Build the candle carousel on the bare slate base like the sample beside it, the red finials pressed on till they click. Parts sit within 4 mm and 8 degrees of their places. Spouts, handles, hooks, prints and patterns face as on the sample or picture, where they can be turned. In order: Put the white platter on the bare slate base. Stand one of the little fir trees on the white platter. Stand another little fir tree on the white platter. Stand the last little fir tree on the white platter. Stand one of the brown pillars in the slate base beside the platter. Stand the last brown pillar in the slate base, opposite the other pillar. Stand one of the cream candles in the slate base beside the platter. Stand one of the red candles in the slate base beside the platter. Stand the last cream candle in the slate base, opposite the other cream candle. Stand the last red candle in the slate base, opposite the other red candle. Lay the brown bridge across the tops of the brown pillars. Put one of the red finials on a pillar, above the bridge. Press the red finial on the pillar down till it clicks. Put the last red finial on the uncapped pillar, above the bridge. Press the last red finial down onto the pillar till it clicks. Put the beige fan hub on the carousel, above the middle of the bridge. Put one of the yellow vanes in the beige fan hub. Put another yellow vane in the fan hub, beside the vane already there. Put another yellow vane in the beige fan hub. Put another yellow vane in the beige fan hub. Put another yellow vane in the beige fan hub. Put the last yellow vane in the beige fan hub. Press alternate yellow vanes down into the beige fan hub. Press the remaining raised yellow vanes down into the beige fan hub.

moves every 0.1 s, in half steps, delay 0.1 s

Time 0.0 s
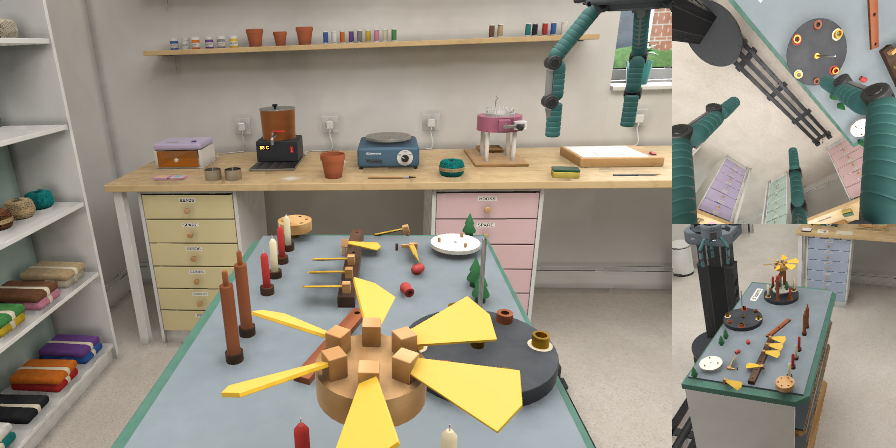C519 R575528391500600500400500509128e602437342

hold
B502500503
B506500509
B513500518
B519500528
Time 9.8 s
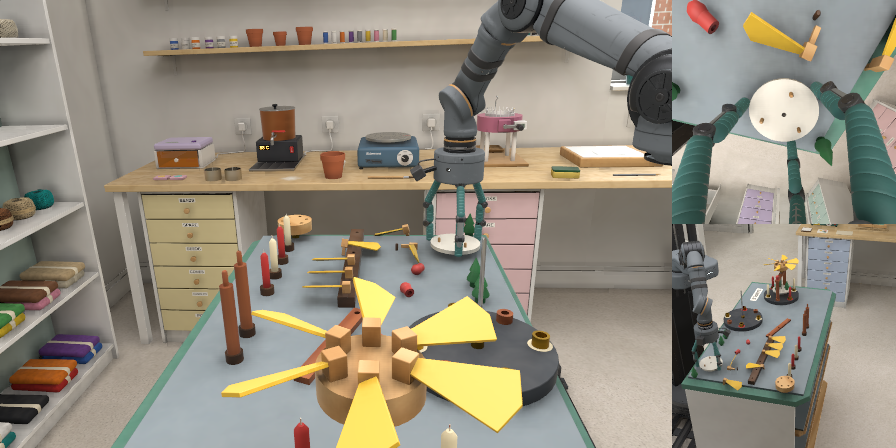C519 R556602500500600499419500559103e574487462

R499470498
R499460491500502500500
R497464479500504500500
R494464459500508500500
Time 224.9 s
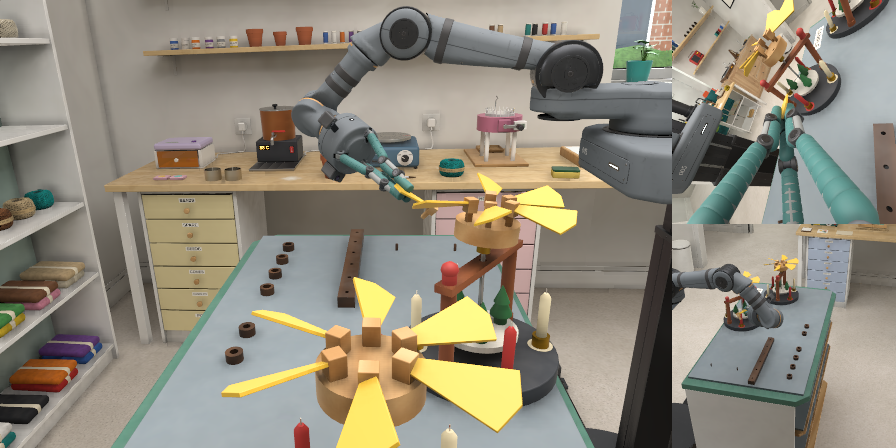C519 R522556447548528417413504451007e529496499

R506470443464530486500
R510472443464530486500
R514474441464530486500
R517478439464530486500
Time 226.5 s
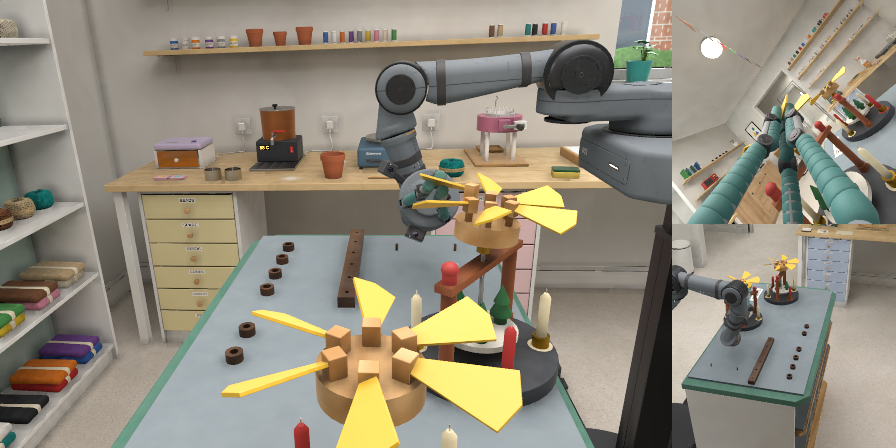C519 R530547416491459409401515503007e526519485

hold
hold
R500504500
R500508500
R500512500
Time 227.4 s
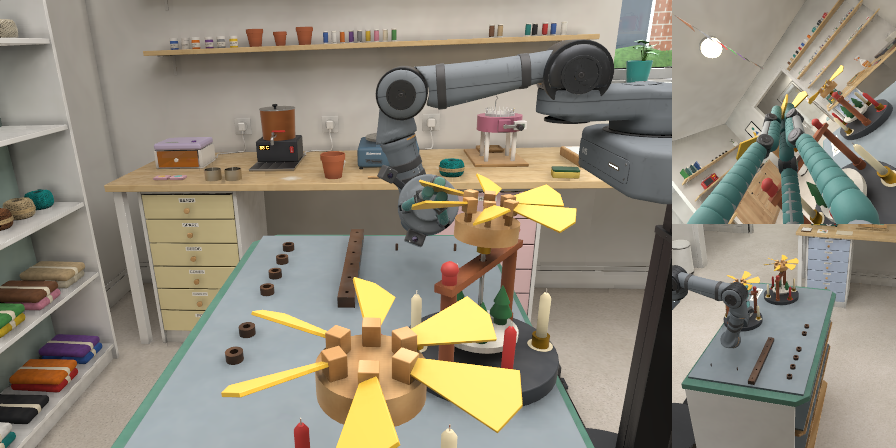C519 R529549416491459409401515503006e526522485

R501498497
R501498497503500501500
hold
R500500500500500500500
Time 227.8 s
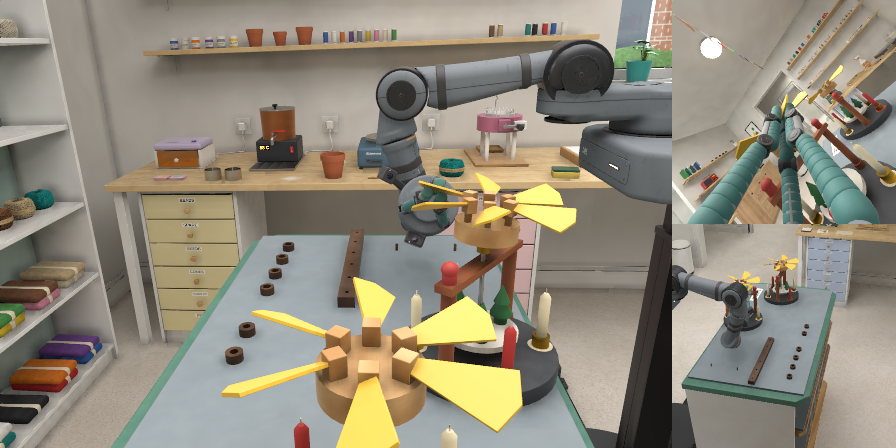C519 R529549416491460409401515503006e526521486

hold
R500500500500500500510
hold
hold
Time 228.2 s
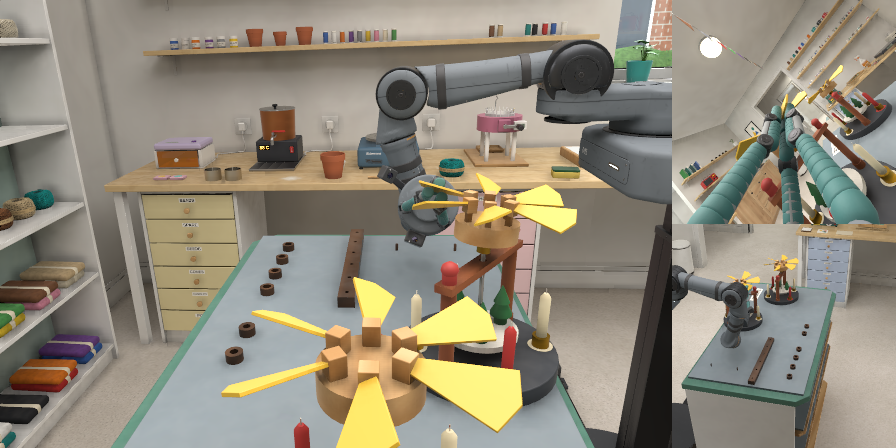C519 R530549416491459409401515503009e526522485

hold
hold
R502506511
R502512527
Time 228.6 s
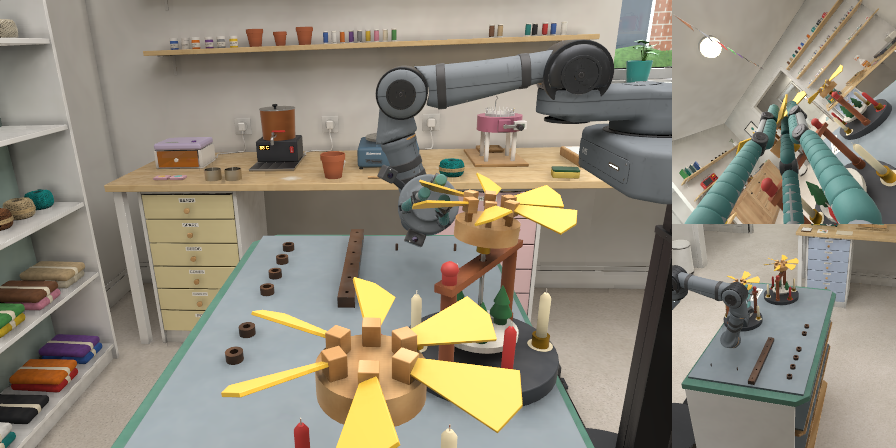C519 R530549416491459409401515503017e526522486

R488508547
R470498559
R464492556
R472492542
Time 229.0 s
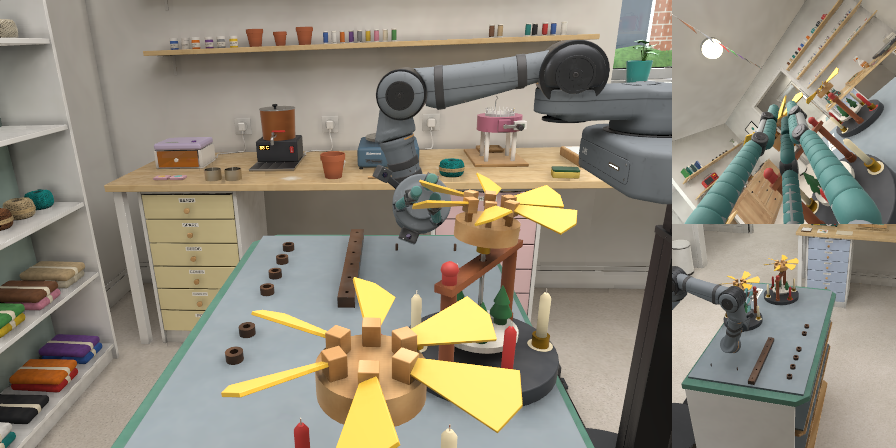C519 R525550427491459409401515503017e527522497

R484496524
R492498507
hold
hold
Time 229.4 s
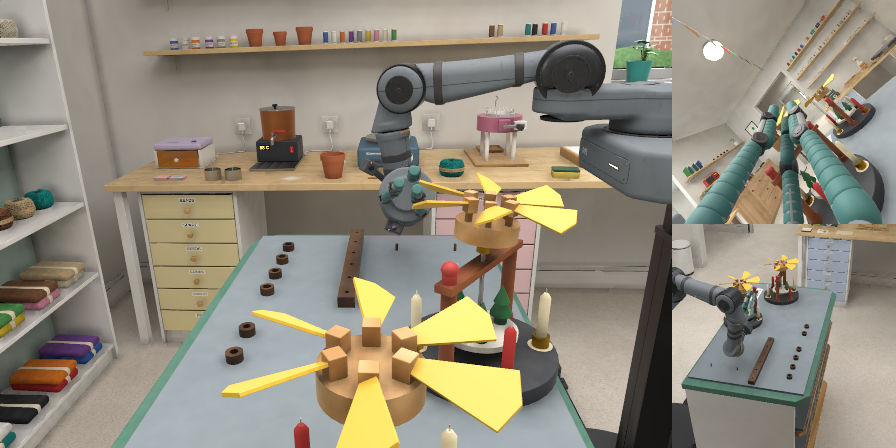C519 R522549431491459409401515503017e528521499

R502494499508498502523
R502486496515498503500
R503478494525496504500
R506474490534494506500
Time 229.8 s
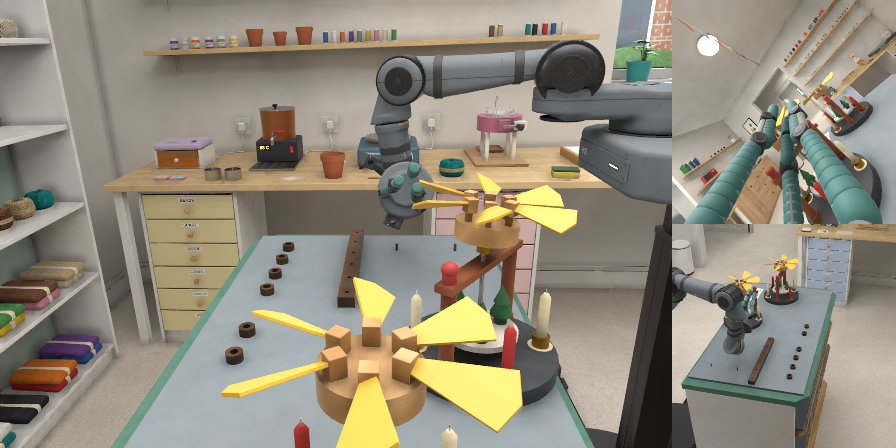C519 R523547430493467406401513503024e528510500

R509470488541492506500
R510468485545492506500
R511472484546492508500
R512476481547490509500
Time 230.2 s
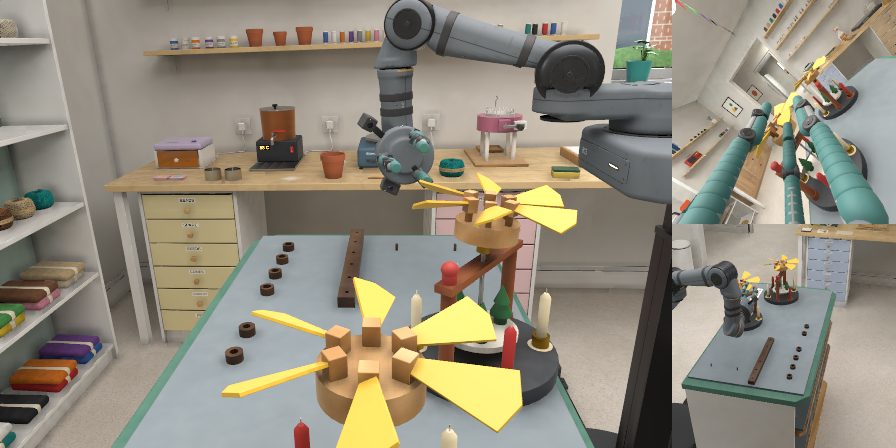C519 R524541427499498400400508501040e536481497

R514480480549490508500
R515482477548490507500
R518484475546490508500
R517488474546492508500
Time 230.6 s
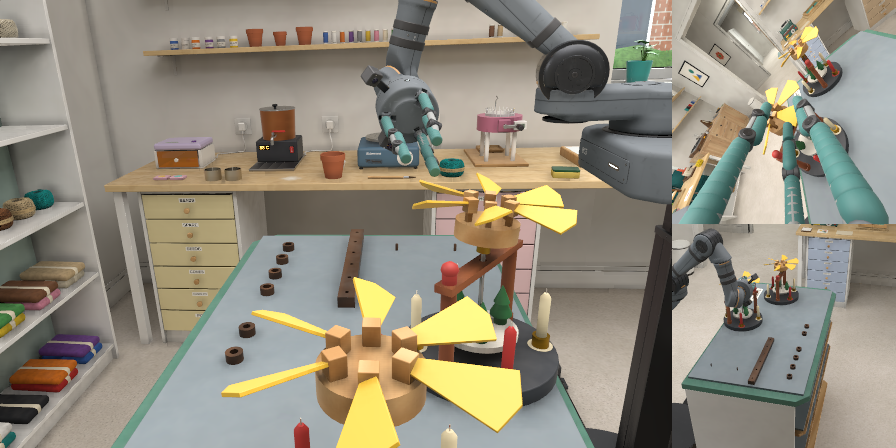C519 R527537423504530405400503497040e549462487

R517494474546492508500
R519496473544492507500
R519500473544492507500
R519502473541492506500
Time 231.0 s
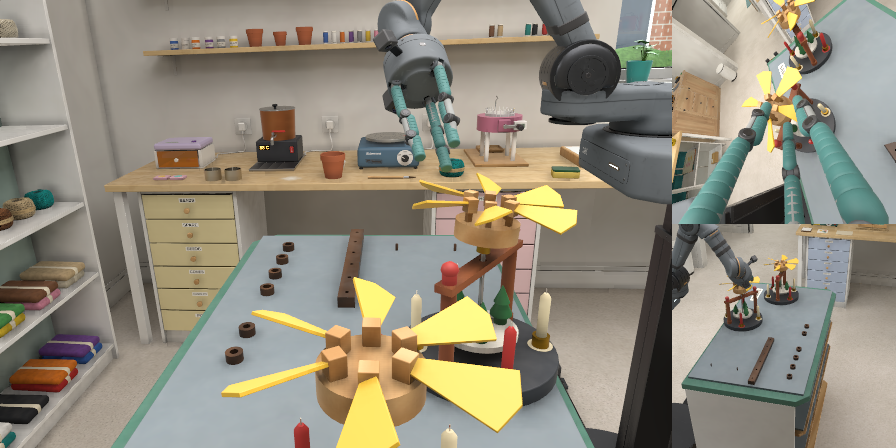C519 R531535418507561421400499491040e567449472

R518504471541494506500
R518506471541494506500
R520506472538494505500
R520506472538494505500
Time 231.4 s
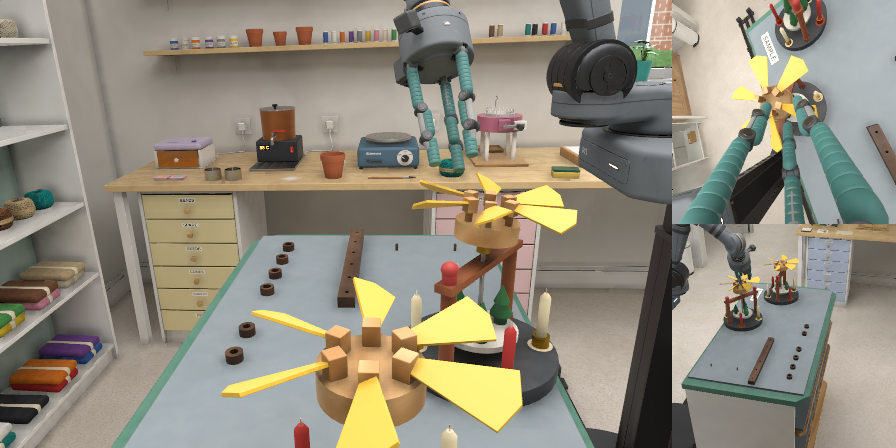C519 R536536411507584447401497484040e583445456

R519506473541494506500
R519506470541494506500
R520506467542494508500
R519504470542494508500
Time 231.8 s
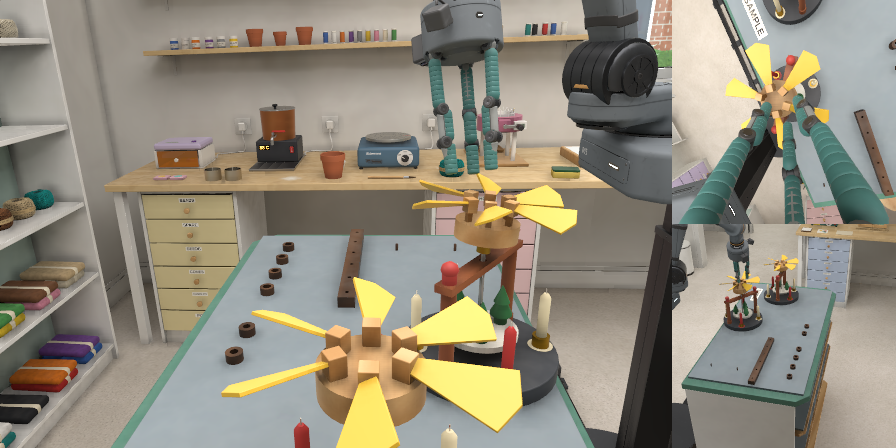C519 R540538405504597475402498478040e588445443

R516504476535494505500
R510506482528496504500
R507514491515498503500
R505520497505498501500
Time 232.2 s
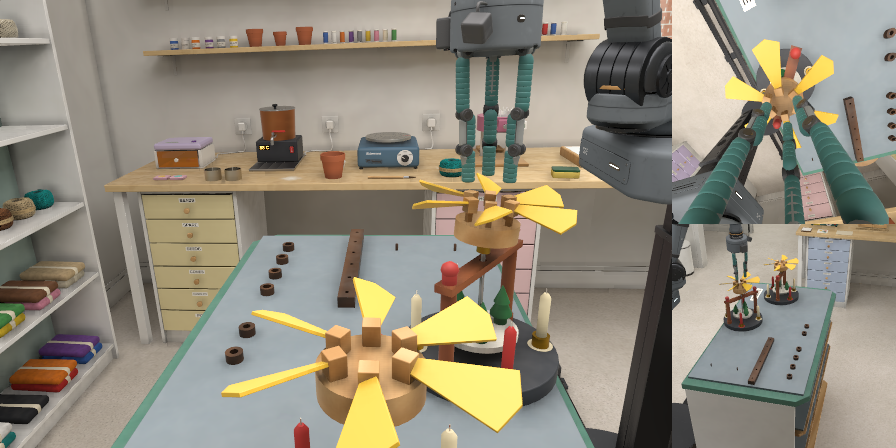C519 R543539400500600499403500474040e588447433

R501514502
R500506500
hold
hold
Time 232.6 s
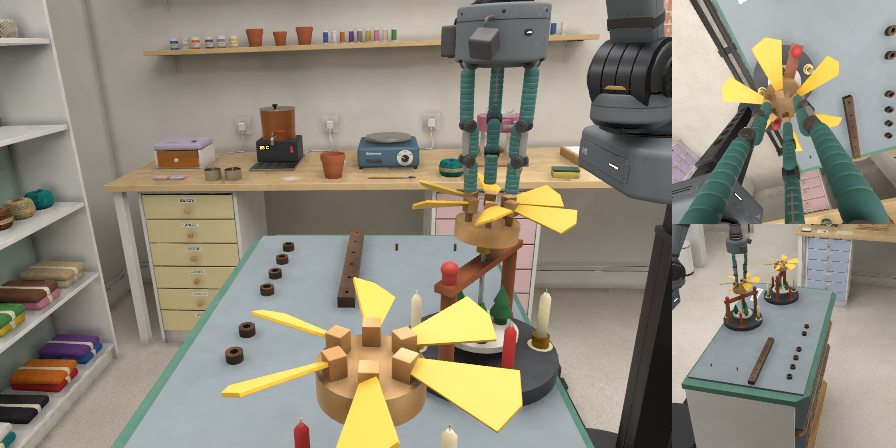C519 R544541400500600500404500473040e588447432

hold
hold
R501502502
R500508500
R500512500
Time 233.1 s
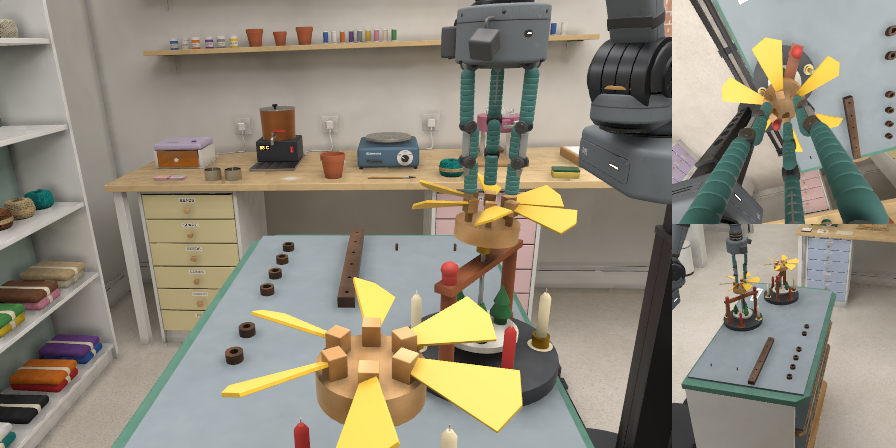C519 R544542400500600500404500473040e588447432

R500512500
R500510500
R502510499
R502514499
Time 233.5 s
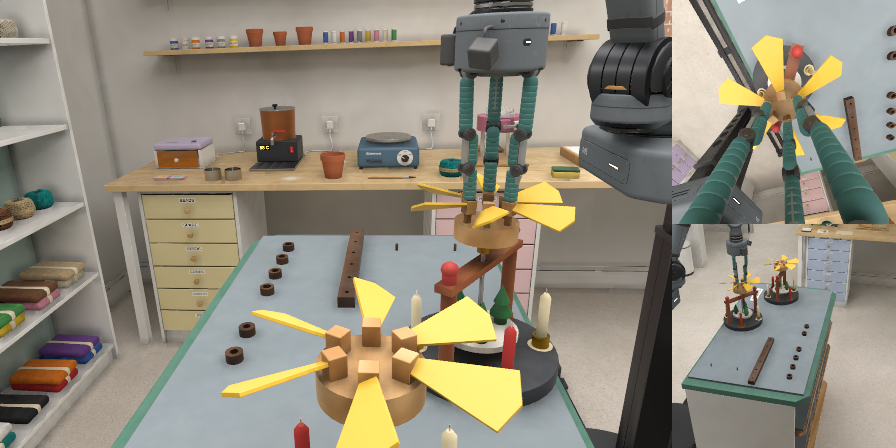C519 R544544400500600500404500473040e588447432

R502518499502500499500
R502522499
R502526499
R502528499
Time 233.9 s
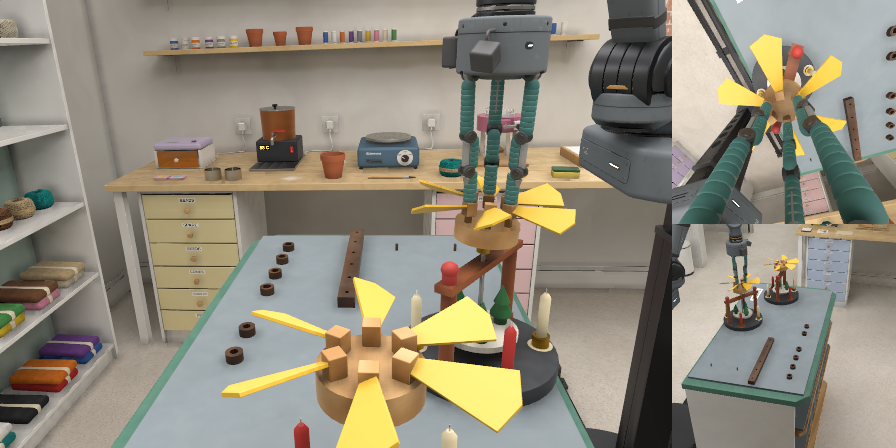C519 R544545400499600500404499473040e587448431

R502528499
R502528499
R502528499
R502530499
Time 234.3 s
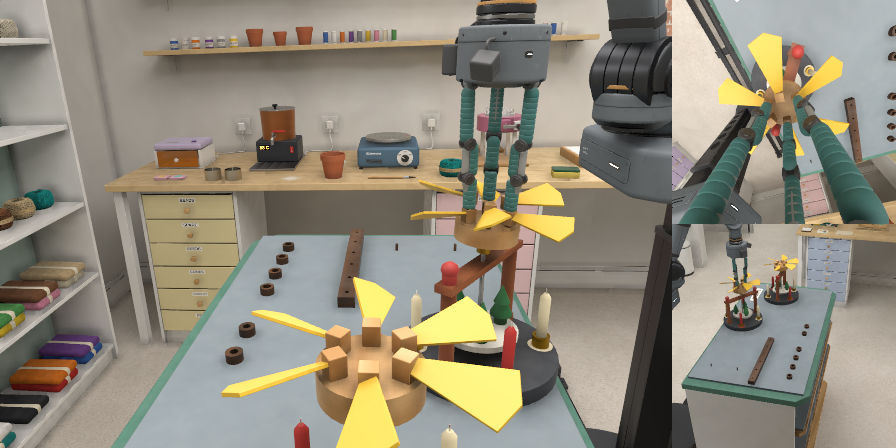C519 R544547400498600500404498473041e587448431

R502532499
R503532498
hold
hold
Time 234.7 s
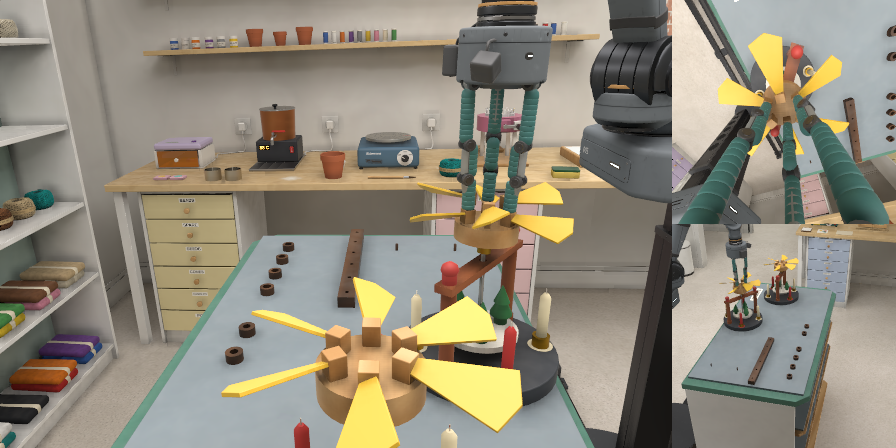C519 R544547400498600500404498473041e587448431

R502500499501500497500
R499472498500498500500
R497464499500492500500
R501476502500482500500
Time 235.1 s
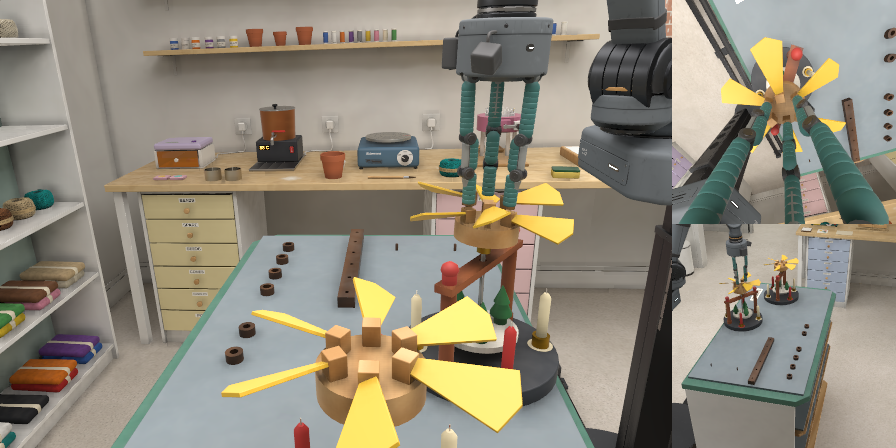C519 R543544399497600500404498472040e589447432

R498492501500462500500
R497500499501442497500
R500500500501428497500
R500500500501424497500
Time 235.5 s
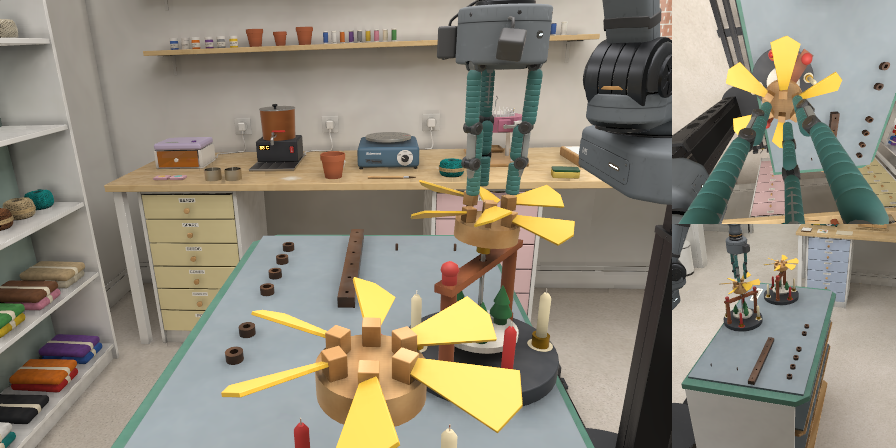C519 R543542400499600500419499442040e588447433

R500500500502424499500
R500502500502430499500
R500506500501444497500
R500508500499458498500
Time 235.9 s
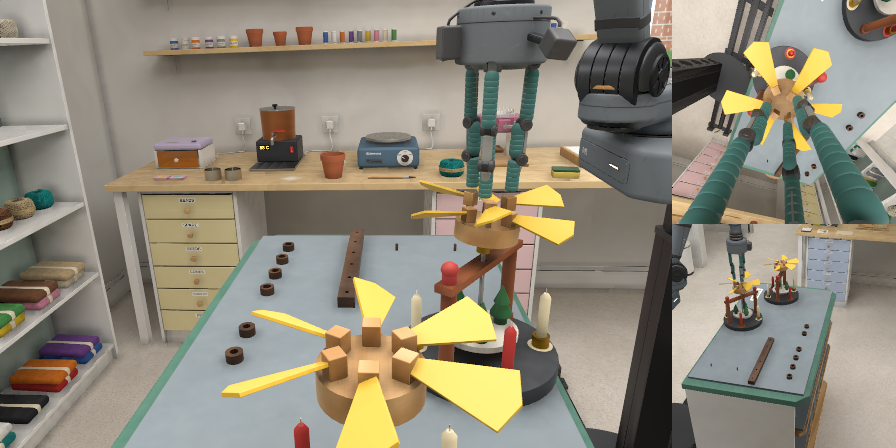C519 R543542400500600500465500406040e585447435

R500504500500478500500
hold
hold
hold
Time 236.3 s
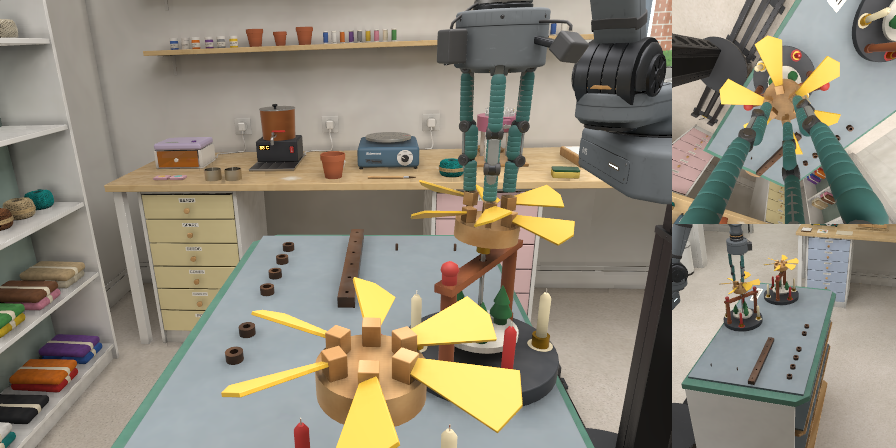C519 R544543400500600500474500403040e585447435

hold
R500502500
R500506500
R500510500
R502512499
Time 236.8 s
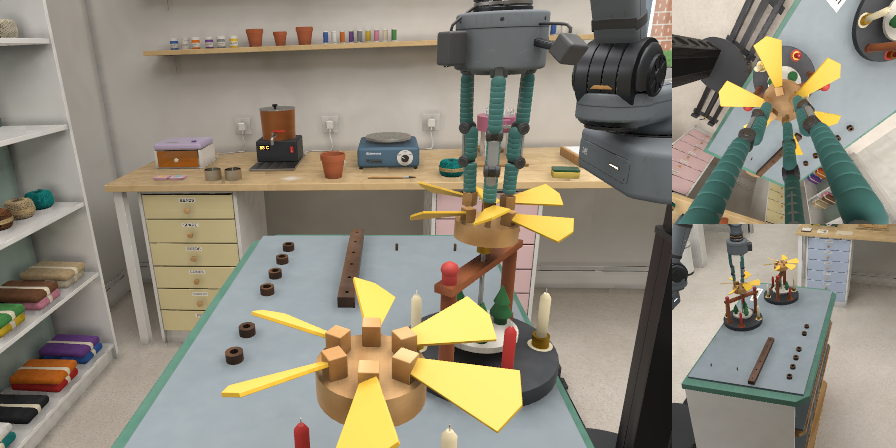C519 R543543400500600500474500403040e585447435

R505514501
R505518501
R503520501
R503524501
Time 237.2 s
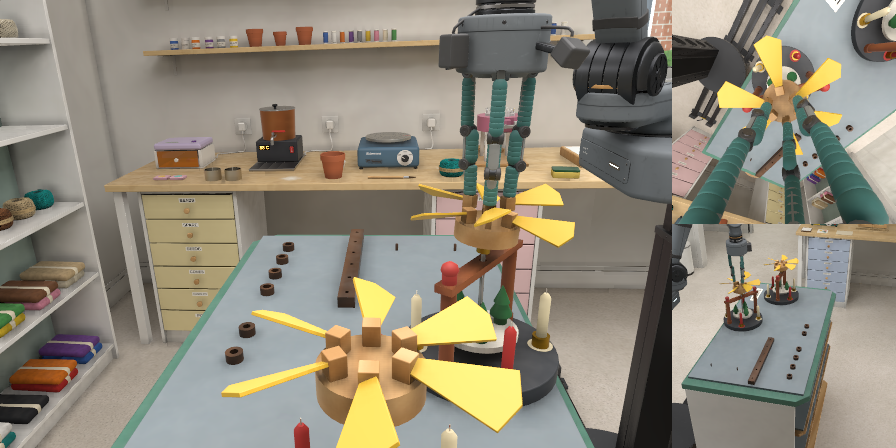C519 R544544400499600500474499403040e585447435

R503528501
R504532502
R504536502
R503538505
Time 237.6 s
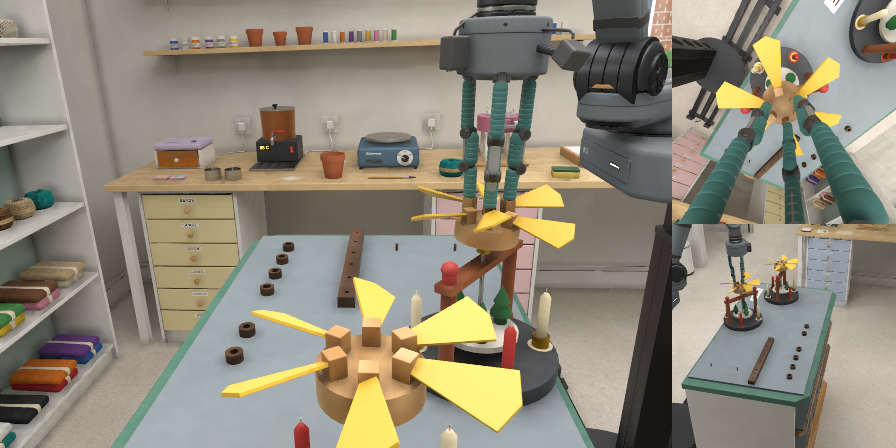C519 R543545399498600498474498403041e585447435

R504542507
R502542508
R502538508
hold
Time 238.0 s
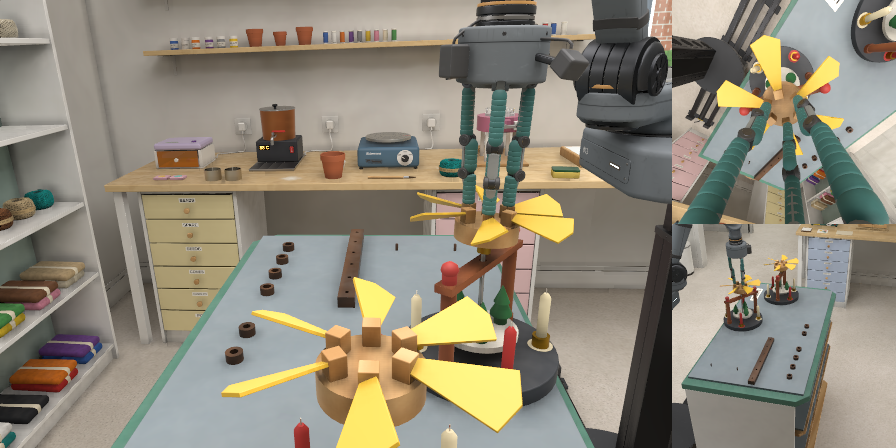C519 R543547399498600499474498403041e584448434

hold
R504530502503508494500
R502528503503516494500
R501522502500528493500
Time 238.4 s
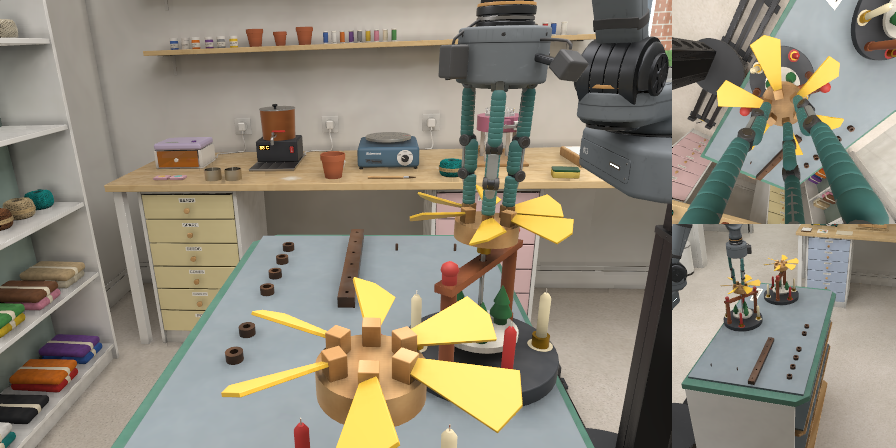C519 R543547399498600499471499404041e584448434

R500518500500540493500
R498512501501546495500
R499508498501544495500
R499506498500534496500
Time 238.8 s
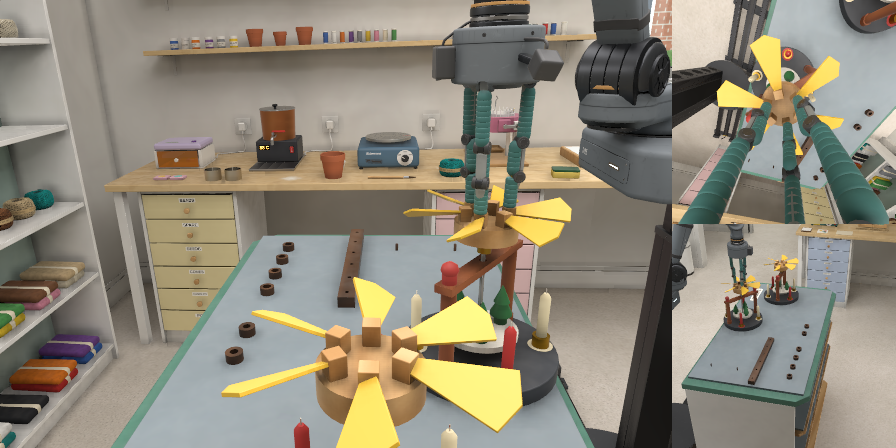C519 R543547399500600499445500416040e584448433

R499504498501522497500
R499504498502512499500
hold
hold
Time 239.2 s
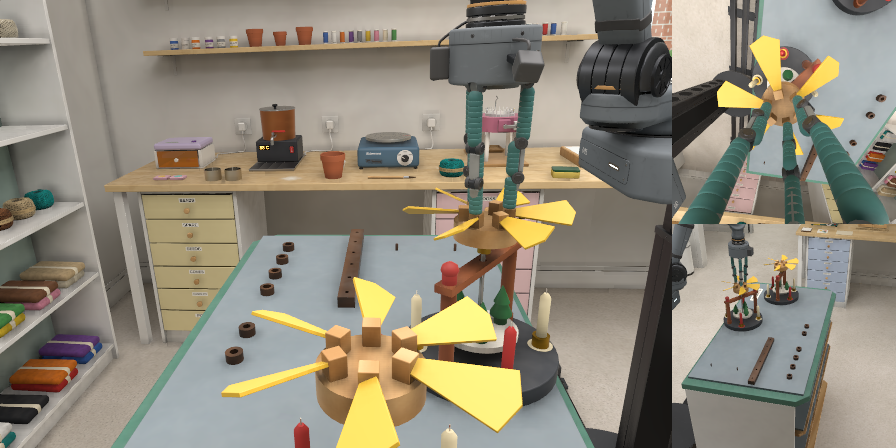C519 R542547399502600500434501425040e583449432

R500492500
R500478500
R500464500
R501456502
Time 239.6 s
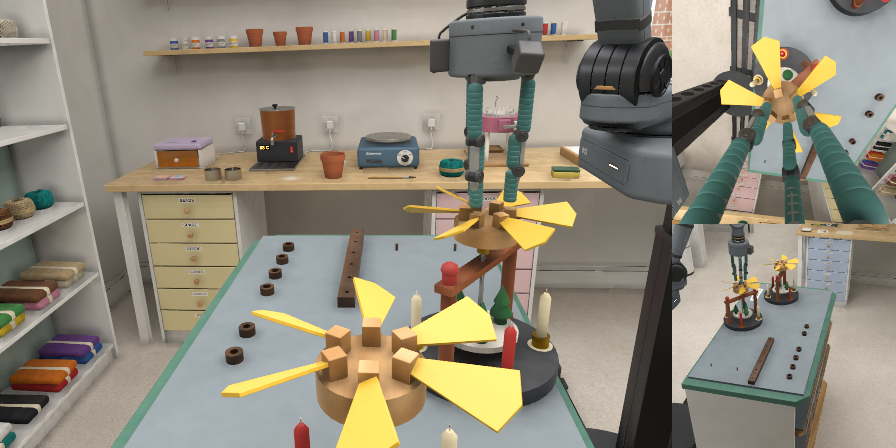C519 R543542399502600500434501425040e584448433

R501460502
R500470500
R499486498
hold
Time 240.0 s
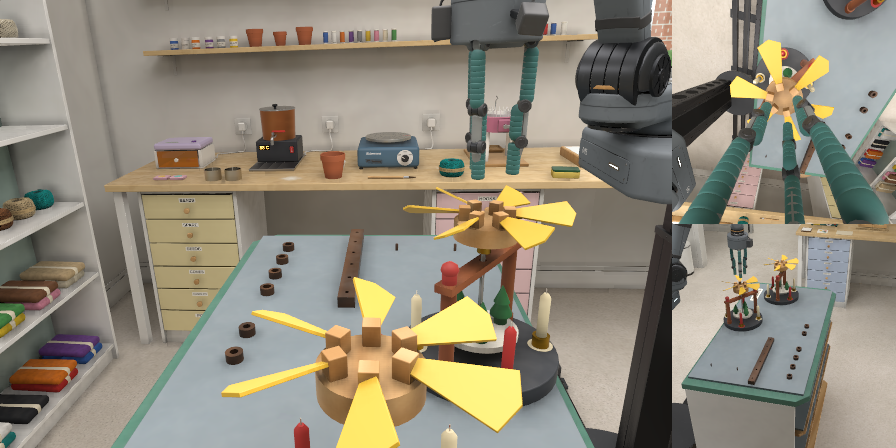C519 R543536399502600500434501425040e586447435

R500502500
hold
hold
R512482509500500500535
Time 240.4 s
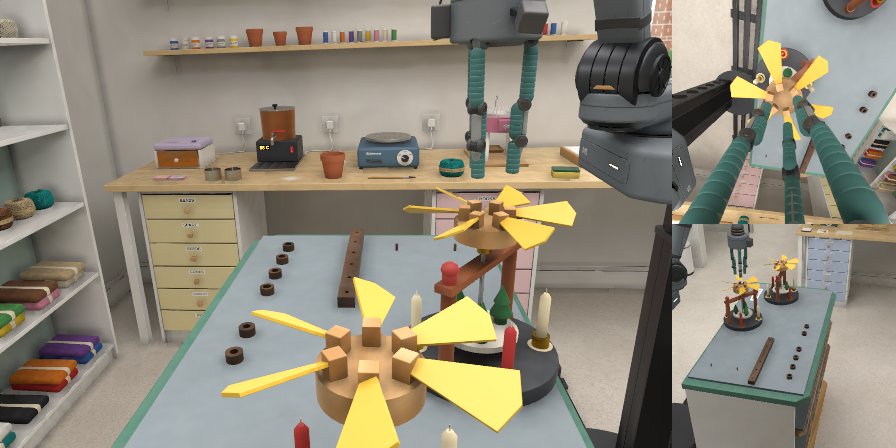C519 R543536399502600500434501425040e586447435

R527460519
R542442528
R550432533
R545440529
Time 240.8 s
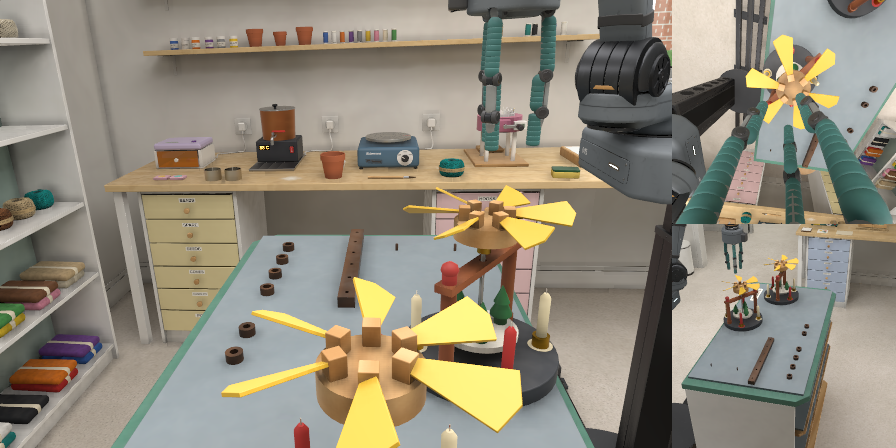C519 R551524405501600499434500425060e595444442

R533458520
R515478510
R504494502
hold
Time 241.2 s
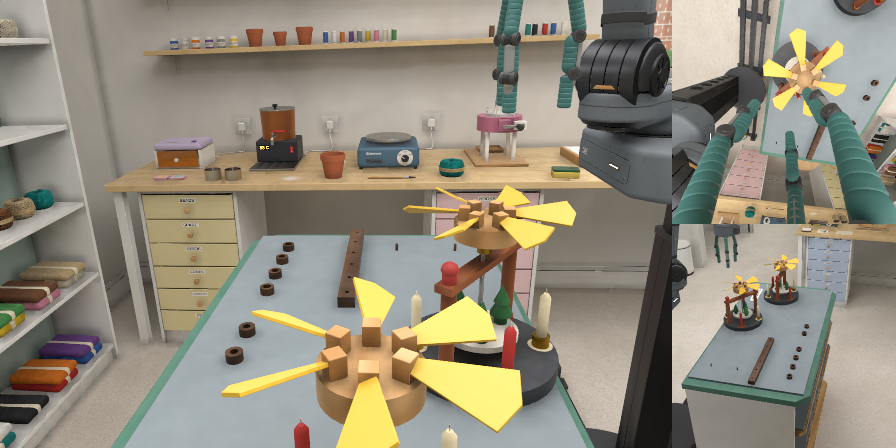C519 R555518408501600499434501425075e599443445

hold
hold
hold
hold
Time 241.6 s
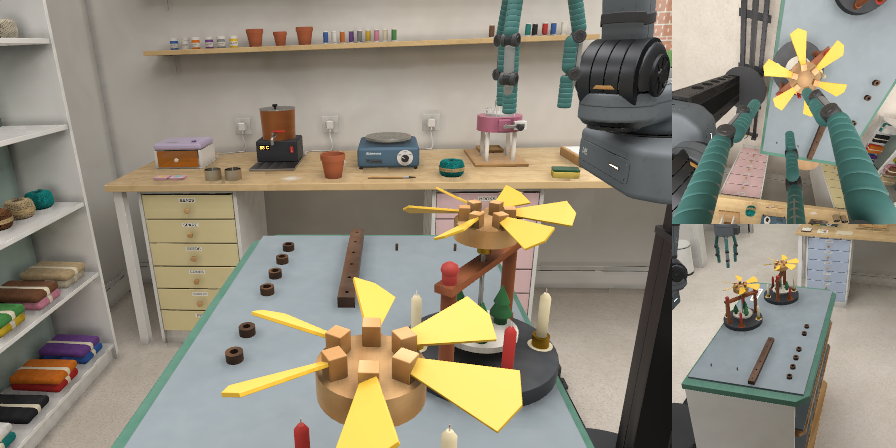C519 R555518408502600500434501425075e599443445

hold
hold
hold
hold
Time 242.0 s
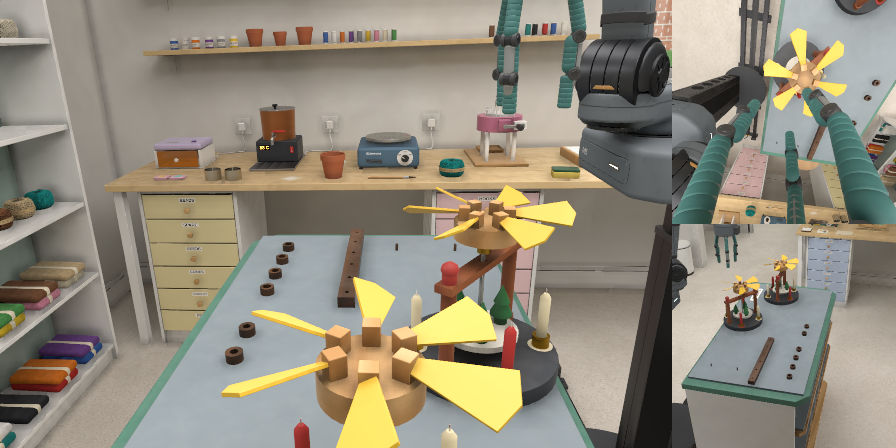C519 R555518408502600500434501425075e599443445

hold
hold
hold
hold
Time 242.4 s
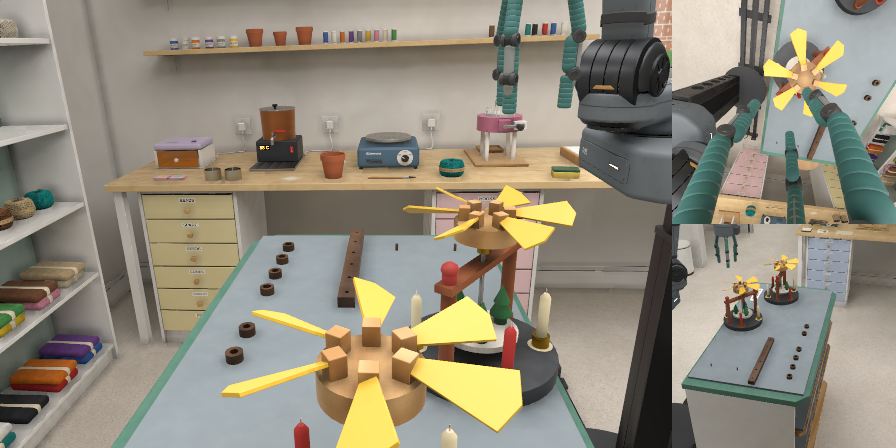C519 R555518408502600500434501425075e599443445

done
